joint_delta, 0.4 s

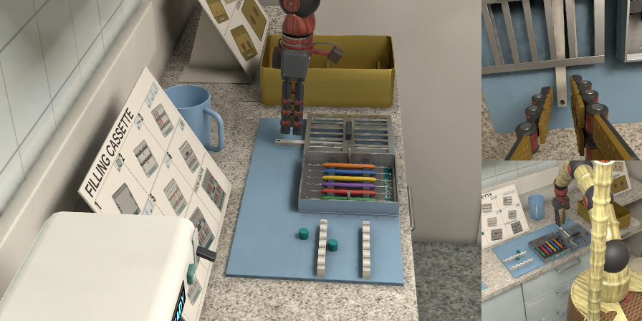R joints 33 50 23 59 1 45 -16, 661 -411 65, 5 -2 -100, 31 95 0, 21. Torso joints 387. Camera 934 1060 884, -9 -85 -52, -99 13 -4

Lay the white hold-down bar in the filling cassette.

R500515502493500490500500
